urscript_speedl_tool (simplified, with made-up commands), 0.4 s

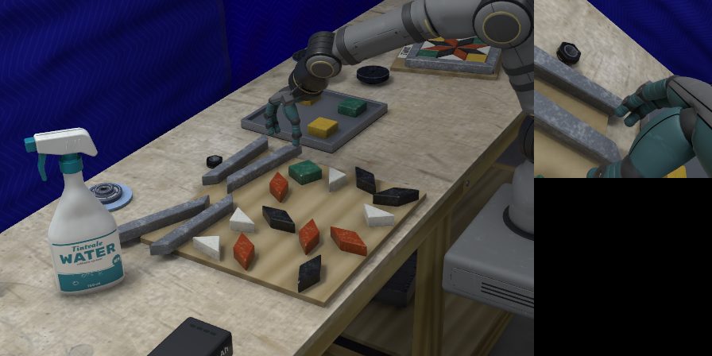R 3 729 1465, 0 100 0, -59 0 81, 54, tips 12 6 105, 20 73 105, 5 73 105. Base. Camera 802, -2 49 87, 100 4 0

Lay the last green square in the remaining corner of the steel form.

speedl(in_tool([0.000, -0.128, 0.019, -0.02, 0.00, 0.19]), a=5)
rq_move(81)
set_thumb([0.000, 0.000, 0.000])
set_index([0.000, 0.000, 0.000])
set_middle([0.000, 0.000, 0.000])
set_base([0.000, 0.000, 0.000])
